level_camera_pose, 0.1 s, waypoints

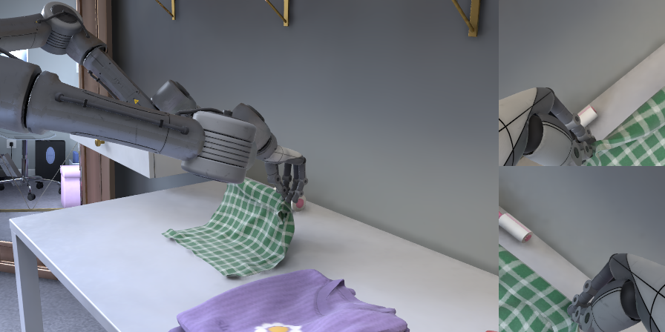R 85 441 1390, 12 99 10, 76 -16 63, 0, tips 19 51 132, 27 55 136, 5 46 133, -11 51 132. L -61 424 1596, 14 99 8, -86 16 -49, 0, tips 18 -48 133, 27 -59 137, 6 -45 131, -11 -51 131. Base. Camera 588, 0 26 97, 100 0 0
R521610597512599510576484563000t500500500i500500500m500500500r500500500 L485606649514599508414516451000t500500500i500500500m500500500r500500500 B500500500

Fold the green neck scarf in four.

R519612595513599510575484564000t504532481i492475487m500492495 L482608647515599509415517450000t504464478i491530486m499503497r500499500
